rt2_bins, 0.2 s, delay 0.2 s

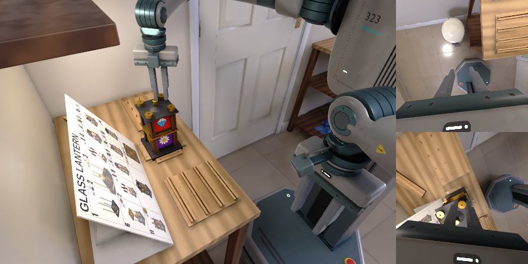R 525 -412 189, 0 0 -100, -85 52 0, 22. L 407 140 179, 0 0 -100, 6 -100 0, 46. Base. Camera 719 265 630, -33 -67 -66, -90 45 -1

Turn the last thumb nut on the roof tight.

0 128 128 128 128 127 212 191 128 128 128 128 128 128 164 128 128 128
